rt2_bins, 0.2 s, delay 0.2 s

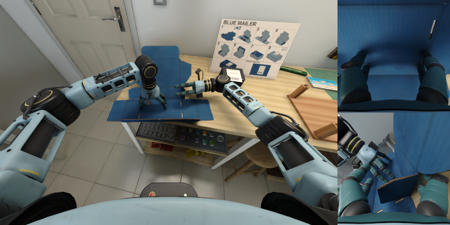R 576 -48 864, -1 98 -18, 75 -12 -66, 95, tips 19 -56 131, 19 56 131, -19 56 131, -19 -56 131. L 518 82 815, 5 0 -100, 1 100 0, 112, tips 19 64 131, 19 -64 131, -19 -64 131, -19 64 131. Base. Head 0 53. Camera 126 -1 1266, 60 0 -80, 0 -100 0

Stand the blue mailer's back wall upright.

0 123 130 125 121 110 127 37 128 128 128 128 128 128 128 128 128 128 128 128 128 128 128 128 128 128 34 128 128 128 128 128 128 128 128 128 128 128 128 128 128 128 128 128
